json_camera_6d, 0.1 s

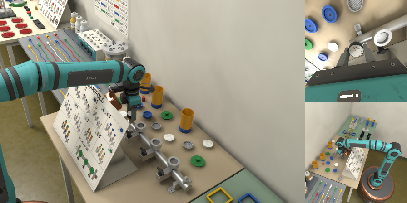R -93 57 1248, -5 80 60, 38 57 -72, 41. Base. Camera 901, 5 -79 -61
{"arm": {"position": [-0.093, 0.057, 1.248], "rotation": [0.922, -0.191, 0.336, 0.383, 0.574, -0.723], "gripper": 0.041}, "base": [0.000, 0.000, 0.000]}

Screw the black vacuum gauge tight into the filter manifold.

{"arm": {"position": [-0.093, 0.055, 1.248], "rotation": [0.949, -0.144, 0.279, 0.310, 0.587, -0.748], "gripper": 0.038}, "base": [0.000, 0.000, 0.000]}
